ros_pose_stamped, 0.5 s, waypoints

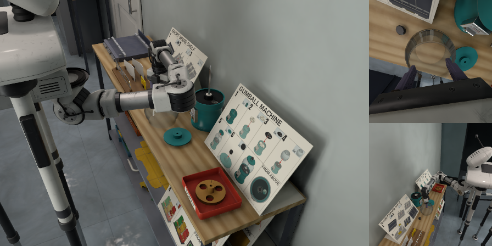R 622 192 141, 0 -1 -100, 54 -84 1, 74. Camera 197 -964 909, 34 72 -60, 91 -42 0
pose: {position: {x: 0.6222, y: 0.1924, z: 0.1408}, orientation: {x: 0.959, y: 0.282, z: -0.003, w: 0.004}}
gripper: {position: 0.0741}

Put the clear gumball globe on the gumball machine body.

pose: {position: {x: 0.6219, y: 0.1923, z: 0.1270}, orientation: {x: 0.959, y: 0.282, z: -0.002, w: 0.004}}
gripper: {position: 0.0901}
